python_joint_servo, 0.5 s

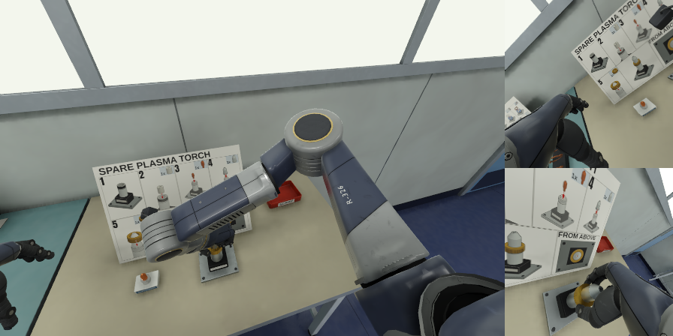R joints -4 101 -112 93 79 -97 144, 428 -6 104, -1 0 -100, 67 -75 -1, 34, tips 19 22 124, 23 72 125, 6 69 125, -10 40 59, -21 40 54. L joints 85 61 -54 126 66 -101 20, 378 334 212, 0 0 -100, -100 0 0, 96, tips 15 12 123, 21 -106 124, 4 -106 125, -13 -107 122, -28 -104 102. Torso joints 543. Base. Camera 115 -22 616, 75 -21 -63, -27 -96 0
right.servo_j([-0.069, 1.767, -1.956, 1.623, 1.373, -1.696, 2.511])
right.gripper.move(0.034)
right.move_thumb(0.019, 0.022, 0.124)
right.move_index(0.023, 0.072, 0.125)
right.move_middle(0.006, 0.069, 0.125)
right.move_ring(-0.010, 0.040, 0.059)
right.move_little(-0.021, 0.040, 0.054)
left.servo_j([1.480, 1.062, -0.939, 2.202, 1.148, -1.759, 0.355])
left.gripper.move(0.096)
left.move_thumb(0.015, 0.012, 0.123)
left.move_index(0.021, -0.106, 0.124)
left.move_middle(0.004, -0.106, 0.125)
left.move_ring(-0.013, -0.107, 0.122)
left.move_little(-0.028, -0.104, 0.102)
torso.move(0.543)
base.move(0.000, 0.000, 0.000)

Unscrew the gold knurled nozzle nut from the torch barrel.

right.servo_j([0.247, 1.881, -2.015, 1.969, 0.977, -1.097, 1.836])
right.gripper.move(0.019)
right.move_thumb(0.016, 0.057, 0.111)
right.move_index(0.022, 0.052, 0.120)
right.move_middle(0.006, 0.055, 0.120)
right.move_ring(-0.011, 0.042, 0.057)
right.move_little(-0.021, 0.041, 0.052)
left.servo_j([1.481, 1.061, -0.939, 2.201, 1.148, -1.759, 0.353])
